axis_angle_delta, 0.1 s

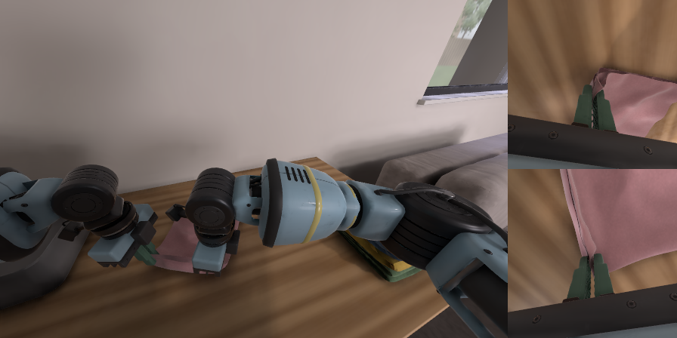R 473 84 808, 10 12 -99, 99 -9 9, 7. L 486 237 807, 9 -13 -99, 99 -7 10, 4. Base. Head 0 30. Camera 249 0 1181, 87 0 -50, 0 -100 0

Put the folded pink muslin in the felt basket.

right position: 0.6 0.0 2.1; rotation: 0.00 -0.97 -0.24 2.1; gripper: 0.8
left position: 0.7 -0.1 2.1; rotation: 0.00 -0.95 -0.32 1.6; gripper: 0.1
base: 0.0 0.0 0.0
